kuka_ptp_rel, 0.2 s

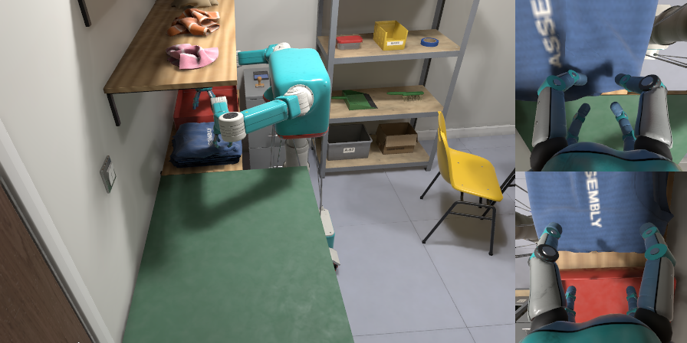R joints 66 43 -47 99 88 -89 109, 467 -116 180, -1 35 -94, 71 -66 -25, 126, tips 0 -72 123, 72 0 123, 0 72 123, -72 0 123. L joints 80 56 -80 122 -92 75 -52, 368 154 117, 0 -10 -100, -70 -71 7, 54, tips 0 34 122, 35 0 122, 0 -33 121, -30 0 122. Torso joints 477. Base. Camera 230 1699 1112, -1 -80 -61, -100 4 -4

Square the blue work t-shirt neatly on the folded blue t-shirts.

L: PTP_REL {A1 -2.76, A2 5.00, A3 2.71, A4 -0.88, A5 2.98, A6 -4.39, A7 -6.92}
L: GRIP(58.7)
L: SET_thumb({thumb_x 0.0, thumb_y 10.9, thumb_z 3.9})
L: SET_index({index_x 18.8, index_y 0.0, index_z 6.2})
L: SET_middle({middle_x 0.0, middle_y -18.6, middle_z 6.4})
L: SET_ring({ring_x -20.3, ring_y 0.0, ring_z 6.8})
